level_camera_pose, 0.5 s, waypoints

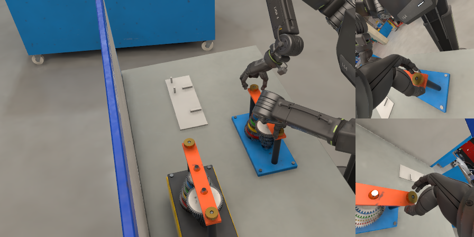R 202 873 1039, 0 100 0, -95 0 30, 45, tips 12 10 104, 20 68 105, 5 68 105, -8 33 53, -18 33 48. L 248 873 822, 0 100 0, -51 0 -86, 45, tips 13 -11 105, 19 -67 106, 5 -68 106, -8 -34 55, -18 -33 50. Base. Camera 1047, -6 70 72, 100 8 0
R551718510500600500405500530045t500500500i500500500m500500500r500500500l500500500 L562718456500600500449500414045t500500500i500500500m500500500r500500500l500500500 B500500500

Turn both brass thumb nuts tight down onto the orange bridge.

R551711512500600500405500530045t500499500r500501503l501499502 L564711453500600500449500414045
